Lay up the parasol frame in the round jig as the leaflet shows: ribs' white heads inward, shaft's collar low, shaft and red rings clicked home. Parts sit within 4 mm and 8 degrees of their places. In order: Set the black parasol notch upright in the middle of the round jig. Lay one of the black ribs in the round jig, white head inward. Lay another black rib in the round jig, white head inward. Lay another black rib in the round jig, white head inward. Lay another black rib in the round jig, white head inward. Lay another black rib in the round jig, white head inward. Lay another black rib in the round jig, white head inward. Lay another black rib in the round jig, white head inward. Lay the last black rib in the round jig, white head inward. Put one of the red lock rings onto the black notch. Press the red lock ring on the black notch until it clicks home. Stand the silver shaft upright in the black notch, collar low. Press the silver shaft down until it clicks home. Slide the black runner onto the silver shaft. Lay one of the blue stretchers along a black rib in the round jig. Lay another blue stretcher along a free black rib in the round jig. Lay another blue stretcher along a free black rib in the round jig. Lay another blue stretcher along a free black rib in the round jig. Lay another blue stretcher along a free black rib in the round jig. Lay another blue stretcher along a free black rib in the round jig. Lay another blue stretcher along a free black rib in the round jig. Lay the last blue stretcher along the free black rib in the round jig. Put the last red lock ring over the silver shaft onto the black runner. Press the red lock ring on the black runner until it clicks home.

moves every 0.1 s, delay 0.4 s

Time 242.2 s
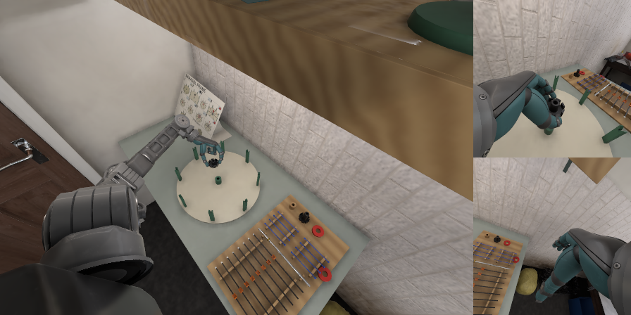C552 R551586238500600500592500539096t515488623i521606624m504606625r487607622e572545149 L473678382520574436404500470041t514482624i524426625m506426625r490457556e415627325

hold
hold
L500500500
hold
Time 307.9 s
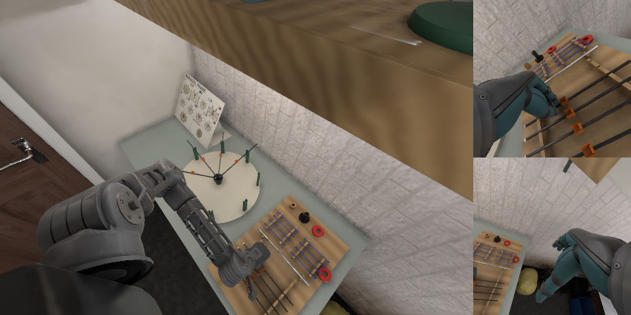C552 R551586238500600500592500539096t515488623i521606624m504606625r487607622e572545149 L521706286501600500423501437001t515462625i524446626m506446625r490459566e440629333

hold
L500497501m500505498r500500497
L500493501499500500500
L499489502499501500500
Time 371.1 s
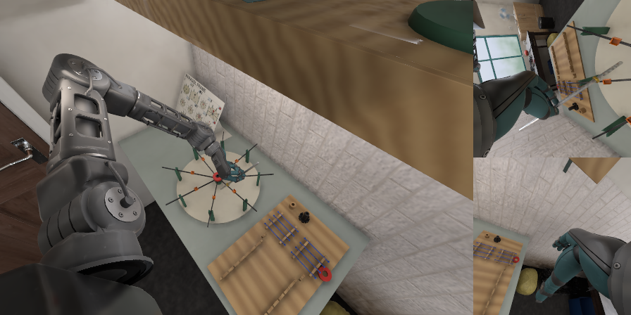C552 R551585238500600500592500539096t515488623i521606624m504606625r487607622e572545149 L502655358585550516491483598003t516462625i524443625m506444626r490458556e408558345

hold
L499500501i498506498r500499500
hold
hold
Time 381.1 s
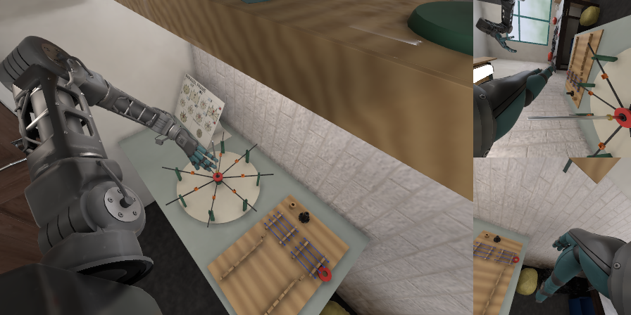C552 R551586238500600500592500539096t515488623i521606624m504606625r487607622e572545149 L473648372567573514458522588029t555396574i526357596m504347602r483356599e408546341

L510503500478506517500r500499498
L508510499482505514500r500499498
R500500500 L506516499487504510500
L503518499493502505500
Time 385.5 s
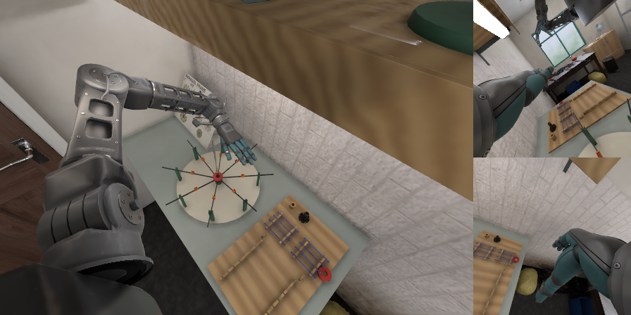C552 R551586238500600499592500539096t515488623i521606624m504606625r487607622e572545149 L502640357526588459453548574029t555396574i526357596m504347602r483358601e420567352

hold
hold
Lt503502501i499502502m500501501r500499499
Lt519519512i496509511m499518515r500505504
Lt521548530i492523520m499572521r502547520
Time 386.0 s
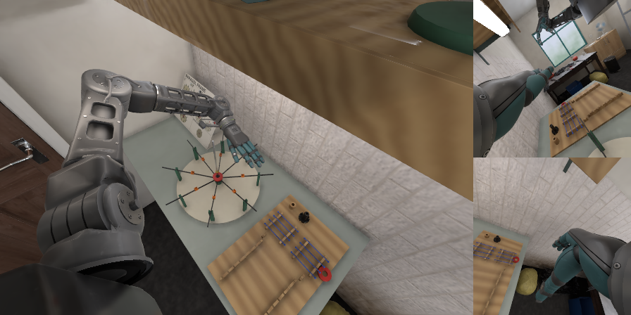C552 R551586238500600500592500539096t515488623i521606624m504606625r487607622e572545149 L505640355526587459453549574029t555396574i526357596m504347602r483358601e420568352

Lt500576544i490532523m501602489r505589502
Lt457590540i493529517m503585460r506590464
Lt442573521m502540456r505553446
Lt457545504r502516462
Lm500502493r501502486
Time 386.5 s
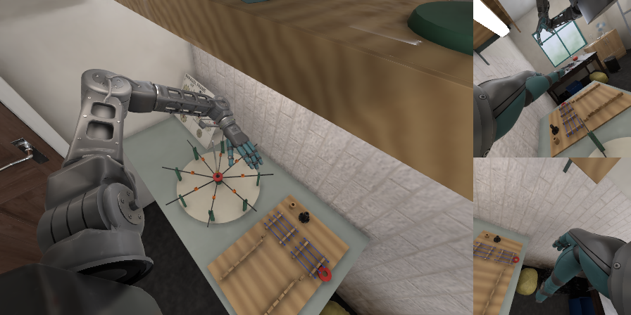C552 R551586238500600500592500539096t515488623i521606624m504606625r487607622e572545149 L505640355526587459453549574025t576438602i519379617m504417622r485406622e420568352

Lt491507498m500500495r500501495
hold
Lt496496501i500504501r500500499
L505501498500497502500t498483502i499518502
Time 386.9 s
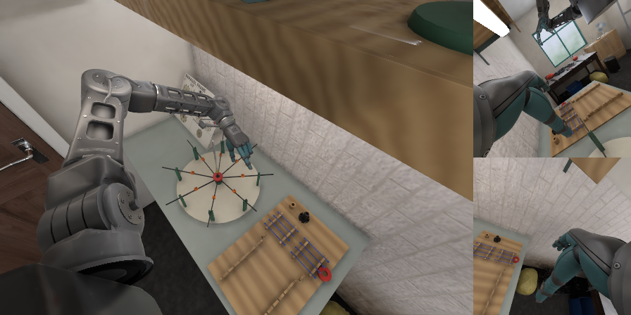C552 R551586238500600500592500539096t515488623i521606624m504606625r487607622e572545149 L505640355526587459453549574070t521510624i516394624m506457579r490460568e420568352

L512503496500494504500t499485501
L525509493501488508500t500488500i500513500
L537517489501483511500t500491500i500503500
L546527486500479513500t500495500i500504500
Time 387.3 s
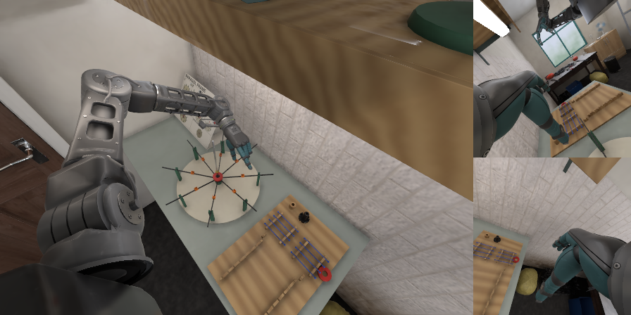C552 R551586238500600500592500539096t515488623i521606624m504606625r487607622e572545149 L506640355526588460452548573063t515507624i515400625m506456575r490460566e420568352

L550534485499477514500i500502500
L551539486497477514500t500495500i500507500m501500498r500500498
L550541486496477513500t500501500i501500500m500500499r500500499
L549543487496477512500t500497500i500504500m500500499
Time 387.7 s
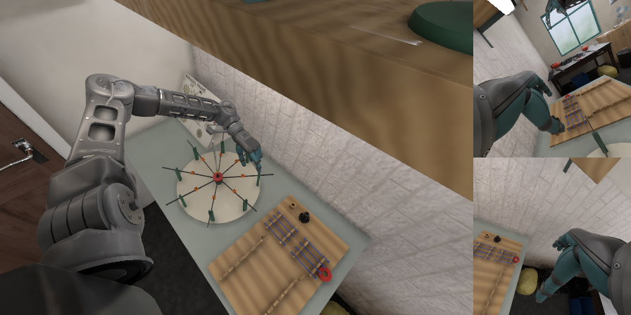C552 R551586238500600499592500539096t515488623i521606624m504606625r487607622e572545149 L519647352521591465431539561043t515492625i515413626m506456575r490460566e422574352

L549544487495477512500t500500499i500499500m500500501r500500501
L548545488494477512500t500499500
L547546487493478511500
L546546488492477510500
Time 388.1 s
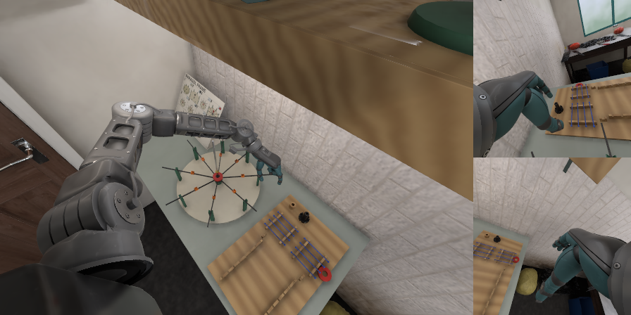C552 R551586238500600499592500539096t515488623i521606624m504606625r487607622e572545149 L538662346515593466410527534039t515490625i515417626m506456574r490460565e430594352

L545547488491477509500
L543546489491478508500
L539544490492480507500
L530534492494485505500
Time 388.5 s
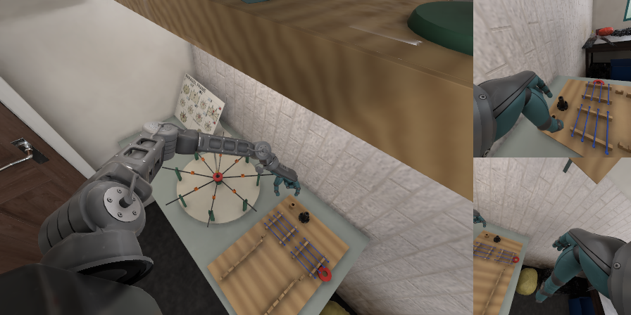C552 R551586238500600499592500539096t515488623i521606624m504606625r487607622e572545149 L557680341512591460401514502038t515489625i515417625m506456574r490460566e446608348

L519523495497491503500
L509513499499495501500
hold
hold
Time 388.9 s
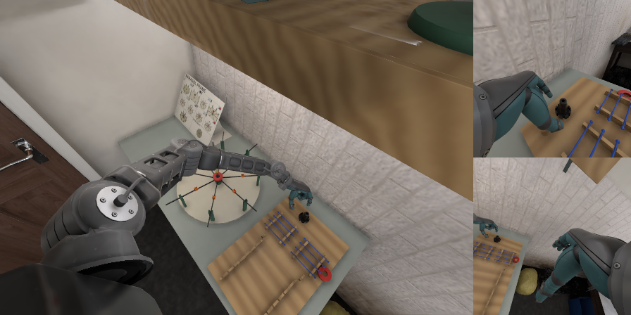C552 R551586238500600499592500539096t515488623i521606624m504606625r487607622e572545149 L573696336515586452403503475038t515489625i515417625m506456574r490460566e462617341

hold
L500500500
hold
hold
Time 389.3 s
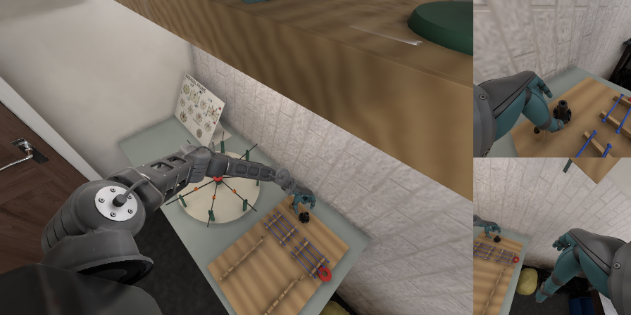C552 R551586238500600500592500539096t515488623i521606624m504606625r487607622e572545149 L576699336517586452404502471038t515489625i515417625m506456574r490460566e465619339

L501503497
L502506494
L503510490
L503514489
L503516490
L502515493500501500500
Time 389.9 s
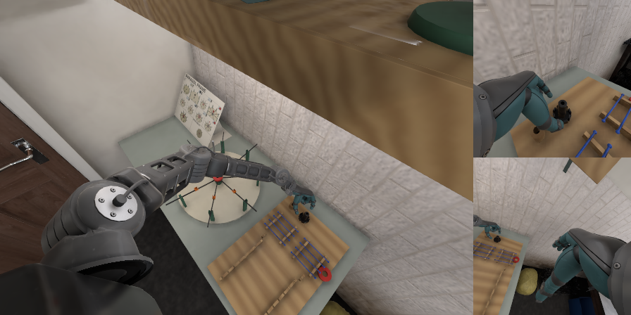C552 R551586238500600500592500539096t515488623i521606624m504606625r487607622e572545149 L576700334517586452404502471038t515489625i515417625m506456574r490460566e466619339

L502511497
L501508500500500500500
L500504500
hold
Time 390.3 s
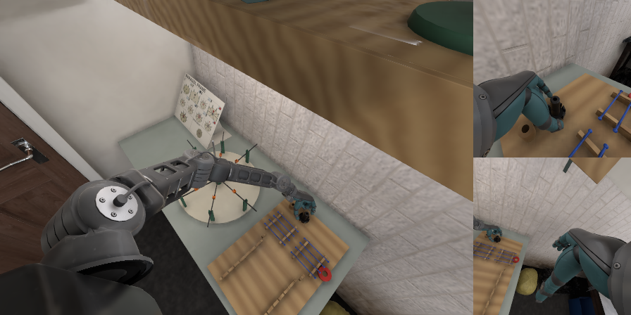C552 R551586238500600499592500539096t515488623i521606624m504606625r487607622e572545149 L577706331516586451404502471038t515489625i515417625m506456574r490460566e468623335

hold
hold
hold
L500501500t500497500i500505500
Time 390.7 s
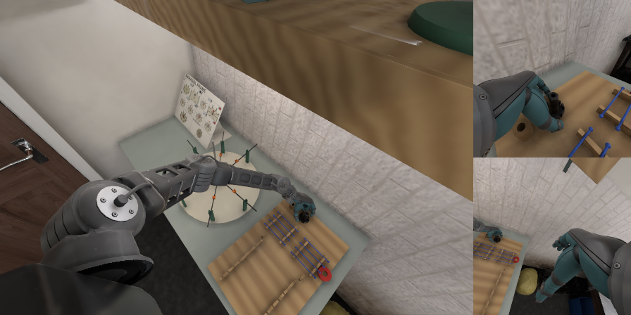C552 R551586238500600500592500539096t515488623i521606624m504606625r487607622e572545149 L577708331516586451404502471038t515489625i515417625m506456574r490460566e469624334

hold
L500501500t500496500i500505500
Lt500497500i500505500
Lt500496500i500505500
Li500505500
Lt500496500i500506500
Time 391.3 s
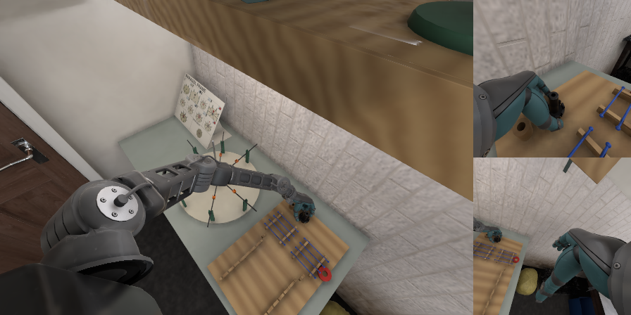C552 R551586238500600500592500539096t515488623i521606624m504606625r487607622e572545149 L577709331517586452404502471033t515487625i515421626m506456574r490460566e469624334

Lt500498499i500503499
Lt500492499i501508499m500500498r500500498
Lt501487498i502513498m500500497r500500497
Lt501485498i502514497m500500497
Lt501484498i502515497m500500497r500500497
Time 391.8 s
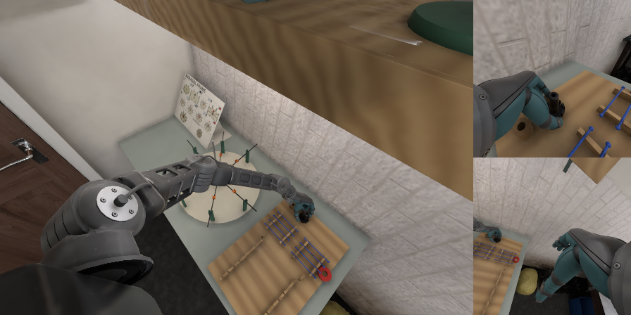C552 R551586238500600500592500539096t515488623i521606624m504606625r487607622e572545149 L577709331516586452404502471029t515484625i515426626m506456574r490460566e469624334

Lt501484497m500500497r500500497
L500499500i501515497m500500497
L500497500m500500497r500500497
L499491501
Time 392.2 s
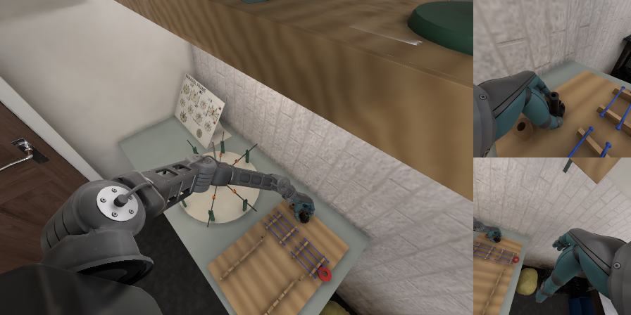C552 R551586238500600500592500539096t515488623i521606624m504606625r487607622e572545149 L577709331516586452404502471027t515483624i516427625m506456571r490460563e469624334

L496483503t501489499i501511498m500500497r500499497
L489476506t501493500i501508499m500500497
L480470510r500499499e478470527
L472465514m500499499r500498500e476456533
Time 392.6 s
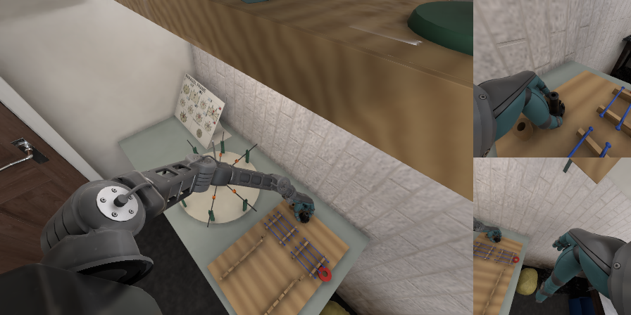C552 R551586238500600500592500539096t515488623i521606624m504606625r487607622e572545149 L577708330516586451404502471026t515483624i515427626m506456568r490460560e469623335

L465461519t500491499e471450533
L460460520t500490498i501510498e464453527
R500500500 L457460520t500488498i501511498m500500499r500500499e458459519
L457460520t501487498i501513498
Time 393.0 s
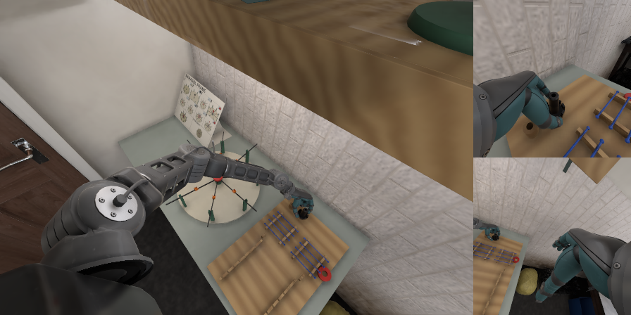C552 R551586238500600500592500539096t515488623i521606624m504606625r487607622e572545149 L572698333516586452404502471028t516484625i515427626m506456565r490459557e461612345

L457460520t501485498i501514497
L457460520t501484497i501515496m500500499r500499499
L457460520
L457460521i502515497
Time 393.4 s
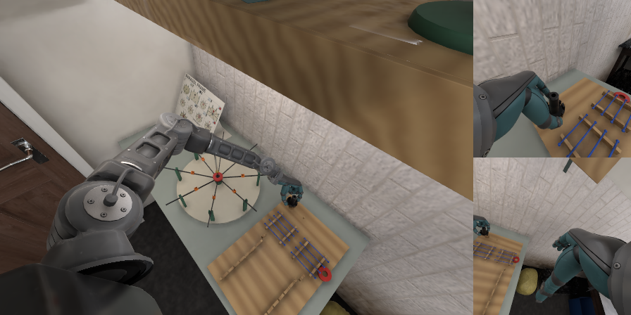C552 R551586238500600500592500539096t515488623i521606624m504606625r487607622e572545149 L556682341517586452404502471027t515483625i515427626m506455564r490457557e445594353

L457461521500499500500
L456461521
L456462521
L456462522
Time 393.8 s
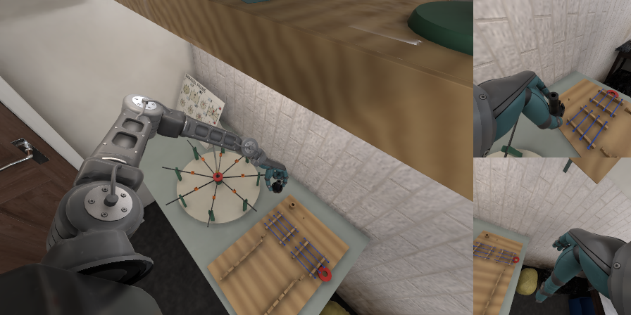C552 R551586238500600500592500539096t515488623i521606624m504606625r487607622e572545149 L538666349516586452404502471027t515483624i514427625m506455563r490457556e427581354

L455463522
L454464522
L454466522499500501500
L453468522
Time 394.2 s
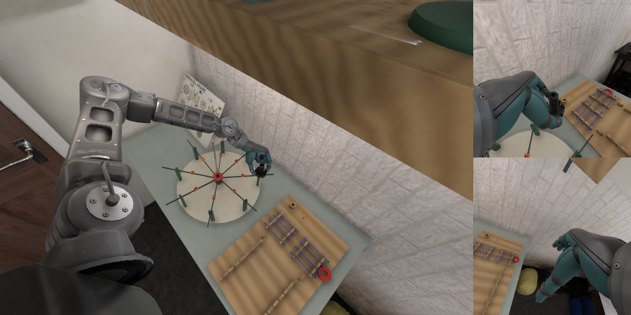C552 R551586238500600500592500539096t515488623i521606624m504606625r487607622e572545149 L521650358517587453405502470027t515483624i514427625m506455563r490456556e413567349

L451470523
L451476524t500489499i502512498
L454484523t500491499i502511498e484494485
L462493519t500492499i502509499e488500490
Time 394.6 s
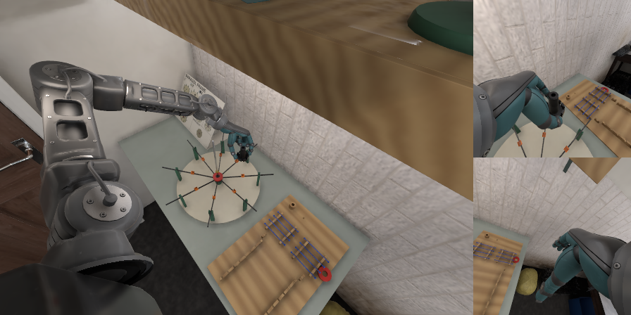C552 R551586238500600500592500539096t515488623i521606624m504606625r487607622e572545149 L502636367516587453405501470027t515483624i514427625m506455563r490456556e401556341

L473500512t500493499i501507499r500501500
L485503507500500500500m500500501r500501501
L494503503t500492499i500509499m500500502
Lt501490499i501510498m500500501
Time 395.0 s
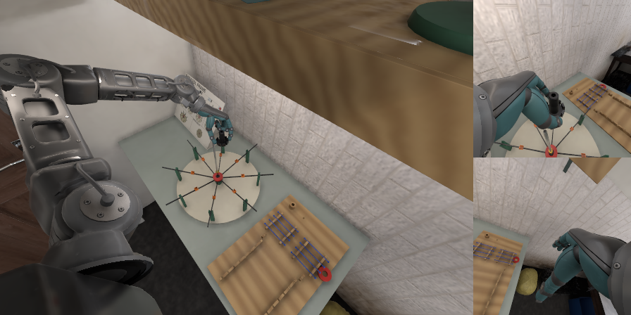C552 R551586238500600500592500539096t515488623i521606624m504606625r487607622e572545149 L483628376516587453405501470027t515484625i515427625m506455563r490456556e395553334

L500500500t501488499i501511498
Lt501492499i501508499m500500499
Li501507499
Lm500500501
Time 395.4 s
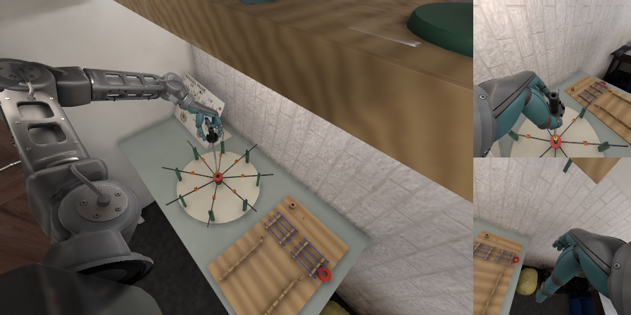C552 R551586238500600500592500539096t515488623i521606624m504606625r487607622e572545149 L478629379516587453405501470028t515484624i515427626m506455564r490457557e394554334

Lr500500501
hold
hold
L500501500
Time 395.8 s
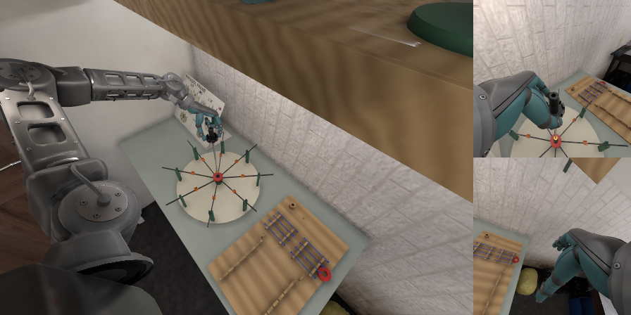C552 R551586238500600500592500539096t515488623i521606624m504606625r487607622e572545149 L478629379516587453405501470028t515484624i515427626m506455564r490457557e394554334

L501503500499499500500
L501505501499498500500
L501506501
L500506500
L500506500
L500506500
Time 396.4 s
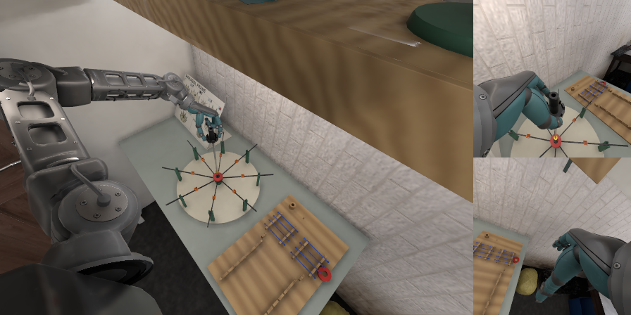C552 R551586238500600500592500539096t515488623i521606624m504606625r487607622e572545149 L478630379516586452405501470028t515484624i515427626m506455565r490457558e394554334

L500506500
L500506500
L500505500
L500503500
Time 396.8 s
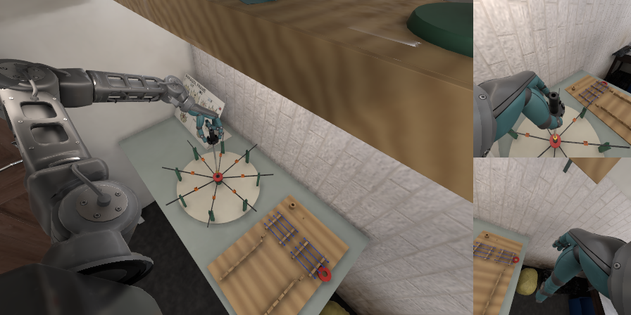C552 R551586238500600500592500539096t515488623i521606624m504606625r487607622e572545149 L478632379516586452405501468028t515484624i515427626m506455565r490457558e395555335

hold
hold
L500504500
L500509500
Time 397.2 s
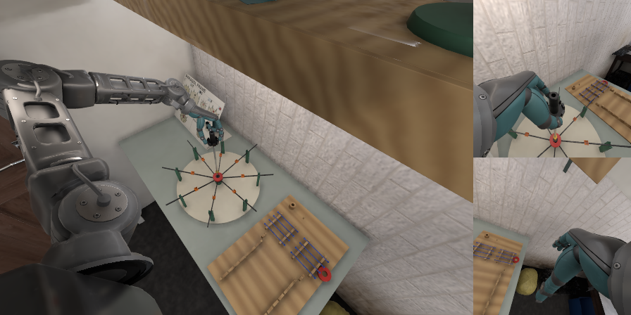C552 R551586238500600500592500539096t515488623i521606624m504606625r487607622e572545149 L478634379516586452405501469028t515484624i515427626m506455565r490457558e395555335

L500520500
L500530501
L501542500
L501548500
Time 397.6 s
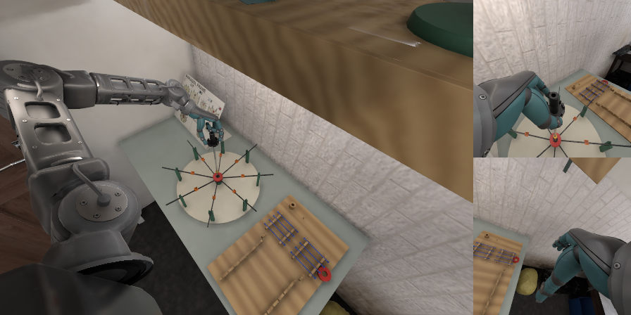C552 R551586238500600500592500539096t515488623i521606624m504606625r487607622e572545149 L478636379516586452405501469028t515484624i515427626m506455565r490457558e395556336

L500551499e513523513
L499551500t502491499i501509498
L500550500t502489499i501511498m500500499r500500499
L500549500t502488498i501512497
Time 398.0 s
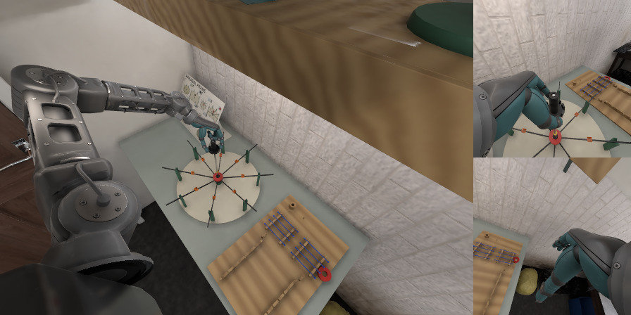C552 R551586238500600500592500539096t515488623i521606624m504606625r487607622e572545149 L478651379517586452405501469028t515484624i515427626m506455565r490457558e400561340

L500543500t501486498i501513497m500500498r500500498
L500536500t500484497i501514497
L500526500501500500500i501515497
L500517500i502515497r500499500
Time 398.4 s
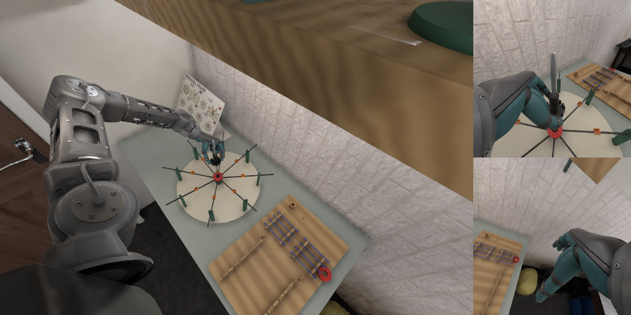C552 R551586238500600500592500539096t515488623i521606624m504606625r487607622e572545149 L478671379517586452405501468028t516484625i515427625m506455564r490457557e407570346

L499509500
L499504500
L500502500
hold
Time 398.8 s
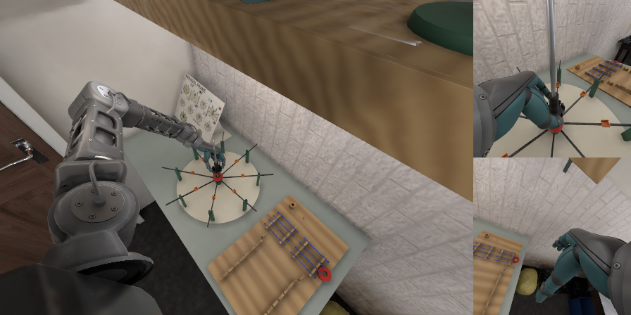C552 R551586238500600500592500539096t515488623i521606624m504606625r487607622e572545149 L478683379517586452405501468027t516483624i514427625m506455563r490457556e414575350

hold
hold
Lt501492499i501508499
Lt501500500i500501500
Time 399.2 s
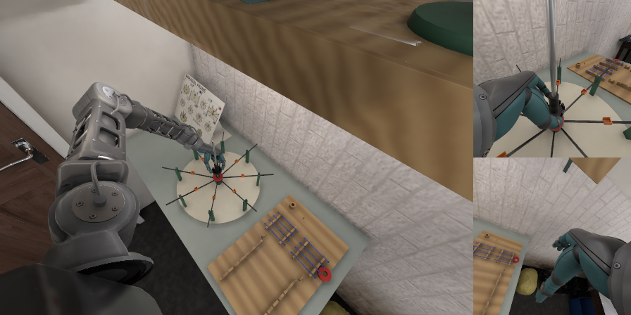C552 R551586238500600500592500539096t515488623i521606624m504606625r487607622e572545149 L478684379517586452405501468027t516483624i515427625m506455563r490456556e415576350

Lt500502500i500498500
Lt500504500i500496500
L500497501t499507500i500490500m500501503r500501502
L499492504m500500506r500501505
L498484507t499503500i500494500m500500506r500501505
L496479509i500499500m500500506r500501505
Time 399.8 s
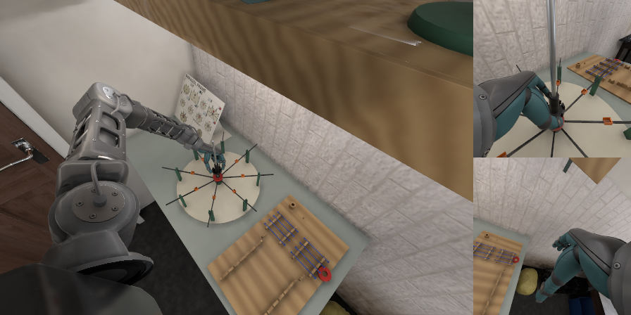C552 R551586238500600500592500539096t515488623i521606624m504606625r487607622e572545149 L478684379517586452405501468030t516485624i515425625m506455563r490456556e415576350

L496476510t500499500m500500505r500501504
L496476511m500501504r500502504
L497481509t500499500m500500503
L498487506r500501502
